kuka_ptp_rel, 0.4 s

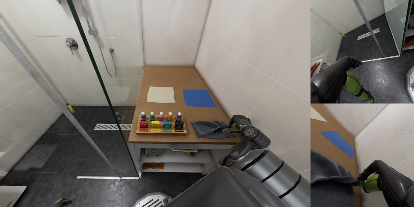R joints 3 4 79 116 29 -65 -41, 227 -648 887, 21 -40 -89, 70 -58 42, 0, tips 14 39 125, 22 51 126, 7 49 126, -13 47 122, -28 49 109. L joints -30 42 -3 120 22 -58 26, 280 320 724, -17 0 -99, -99 0 17, 96, tips 15 12 123, 21 -106 124, 4 -106 125, -13 -107 122, -28 -104 102. Torso joints 444. Base. Head -27 42. Camera 94 -38 1421, 66 -34 -67, -45 -89 0

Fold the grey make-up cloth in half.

R: PTP_REL {A1 -6.10, A2 -6.73, A3 1.55, A4 -1.96, A5 11.80, A6 13.78, A7 -6.41}
L: PTP_REL {A1 -0.04, A2 0.04, A3 0.06, A4 0.11, A5 0.03, A6 -0.06, A7 0.03}
